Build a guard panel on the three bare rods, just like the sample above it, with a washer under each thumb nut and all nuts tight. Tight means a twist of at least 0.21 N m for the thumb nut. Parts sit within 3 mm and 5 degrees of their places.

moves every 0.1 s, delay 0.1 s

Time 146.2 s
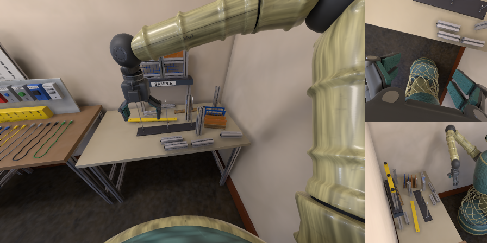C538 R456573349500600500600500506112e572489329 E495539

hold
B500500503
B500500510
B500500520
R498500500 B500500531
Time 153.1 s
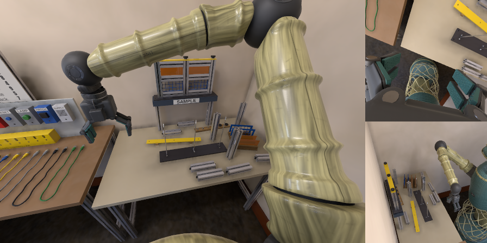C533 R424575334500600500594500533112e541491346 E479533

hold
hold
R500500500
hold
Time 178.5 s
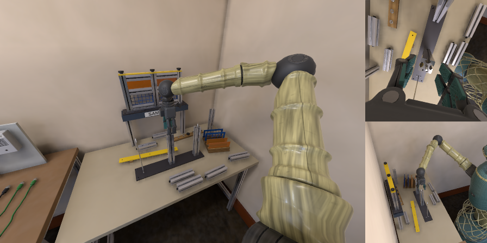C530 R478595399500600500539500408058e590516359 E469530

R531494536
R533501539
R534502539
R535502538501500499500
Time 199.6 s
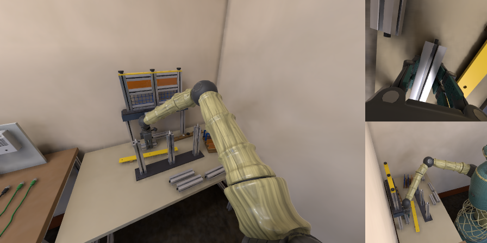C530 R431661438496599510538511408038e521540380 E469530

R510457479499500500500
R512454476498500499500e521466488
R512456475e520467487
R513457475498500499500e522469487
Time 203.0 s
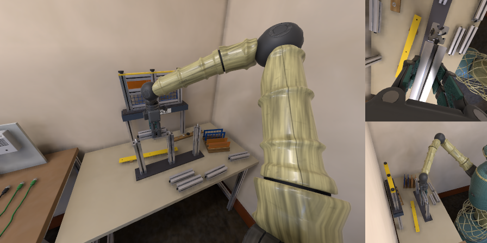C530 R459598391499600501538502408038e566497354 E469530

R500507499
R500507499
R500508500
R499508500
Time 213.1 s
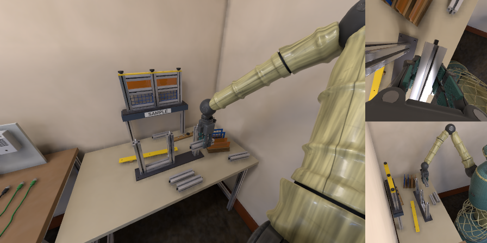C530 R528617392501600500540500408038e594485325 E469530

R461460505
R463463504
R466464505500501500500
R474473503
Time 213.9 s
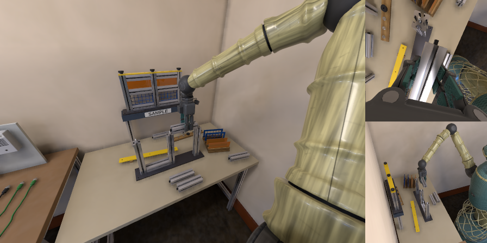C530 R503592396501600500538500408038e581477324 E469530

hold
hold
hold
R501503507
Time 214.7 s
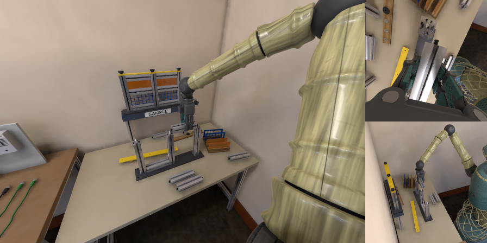C530 R503596403501600500538500408038e580480329 E469530

R501510514e494506511
R500508507e496504507
R499506501e498502504
R500506499e499502503
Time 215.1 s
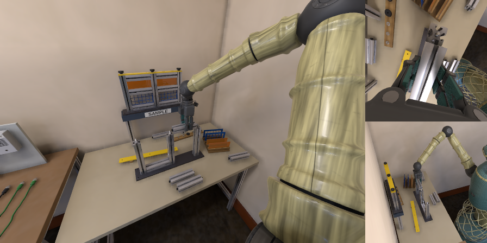C530 R504600408501600500538500408038e578483334 E469530

R500507499e499502503
R499508499e498503504
R499508500e498503504
R500504499e499502502
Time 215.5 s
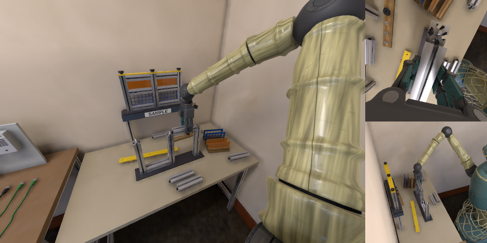C530 R504604408501600500538500408038e577484336 E469530

R500500499
hold
hold
R500508500
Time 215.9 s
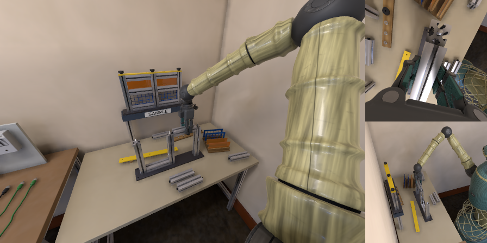C530 R504605409501600500538500408038e576484336 E469530

R500520499499500501500
R499532500e494510515
R500539500e488511518
R500542500e488513519
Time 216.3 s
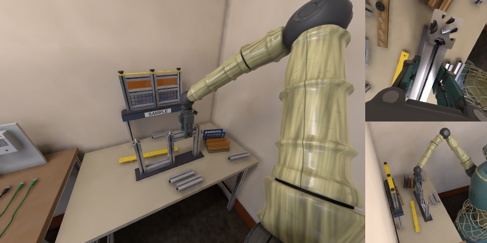C530 R503616409500600499538499408038e575487340 E469530

R500542499501499500500e488515519
R500542499e486515519
R500543499e485516520
R500543499e485518520
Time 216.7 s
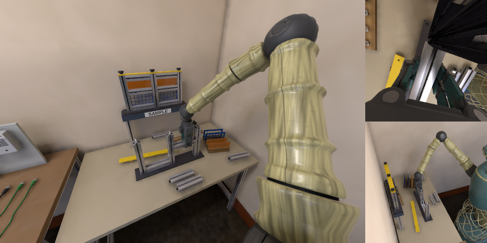C530 R504635409500600500539500408038e569493349 E469530

R500541499e484518519
R500537499e485518518
R500533499e487516516
R500524499e490513512
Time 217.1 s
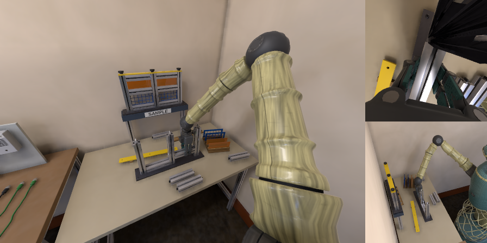C530 R504653408500600500539500408038e562501358 E469530

R500515499e493509507
R500510499e496506505
R499508499e496505504
hold
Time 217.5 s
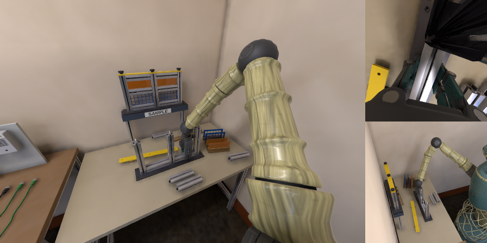C530 R504661408500600500539500408038e558506362 E469530

R500500499
hold
hold
R500501500500500500516
hold
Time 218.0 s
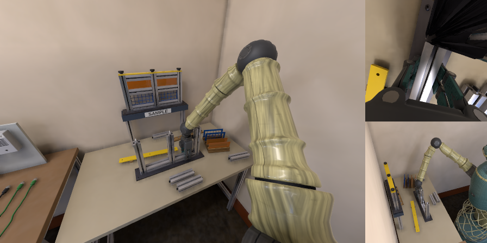C530 R504661408500600500539500408038e558506363 E469530

hold
hold
R500497499
R500487499
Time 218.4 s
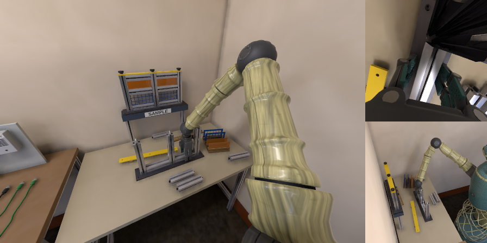C530 R504661408500600500539500408054e558506363 E469530

R500474500
R500459500e517480482
R499449499e519476476
R498445499e520476474
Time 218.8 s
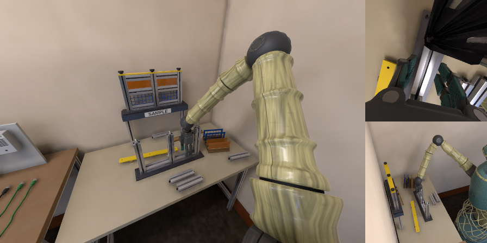C530 R504648408500600500539500408054e563501358 E469530

R500445500e521479475
R500445500e520480475
R499448503499501500496e516484478
R494463517499502500500e504495493
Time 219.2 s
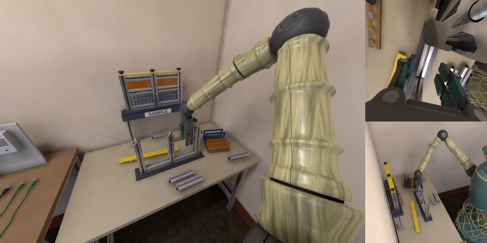C530 R504627408500600500539500408054e571491346 E469530

R491483534500503499491e491507510
R491501547500504499500e483516522
R496510551500505500495e483522527
R510513547500506500500e492523524
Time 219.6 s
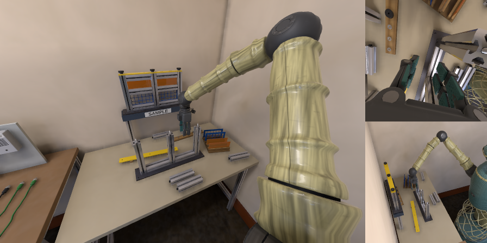C530 R501618424500600500534500406042e570493348 E469530

R526513541500506500497e504521517
R540512531501505500500e517517509
R548511521501505500500e526512502
R551508514501505500500e529509497
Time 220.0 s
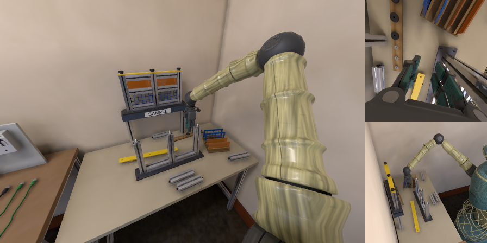C530 R514624440500600499526499404037e571502356 E469530

R551507511501504500496e529509496
R553508511500504500500e529510495
R554508512500505499497e528511496
R554509511500505499500e527512496
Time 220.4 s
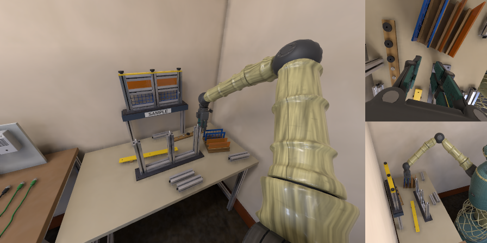C530 R535627444499600500521500402033e585506354 E469530

R552507511501504499500e525511495
R551507511501504499500e523512496
R546507510500504500500e520512497
R535505508500503500500
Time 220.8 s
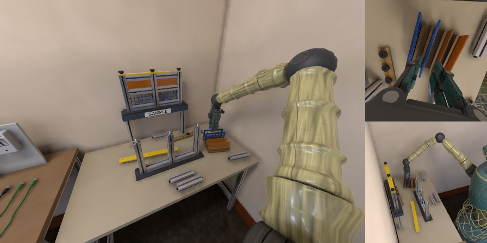C530 R558630449500600500514500401031e596512352 E469530

R524503505500502499497
R511500501500501499507
R502499500
R498498499
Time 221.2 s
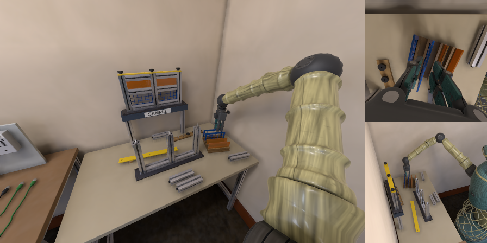C530 R569632451499600499510500401028e601515350 E469530

hold
hold
hold
R499500500
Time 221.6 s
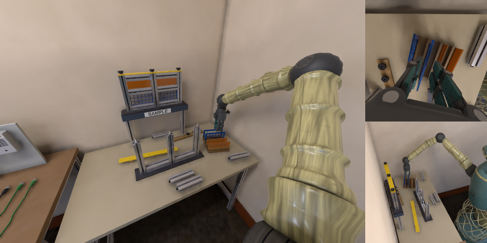C530 R569632451500600500511500401028e601515351 E469530

hold
hold
hold
hold
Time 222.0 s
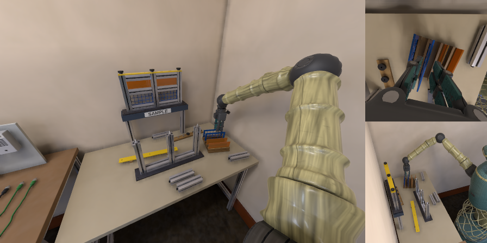C530 R569632451500600499511499401028e601515351 E469530

R499498499
R499498499
hold
R501499500
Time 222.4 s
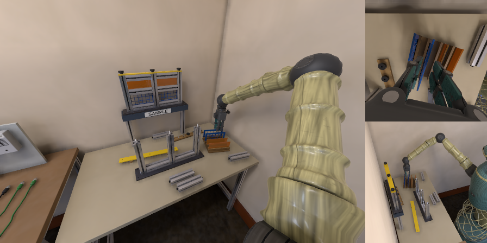C530 R569632451500600500511500401028e601515351 E469530

hold
hold
R499507499
R499516499
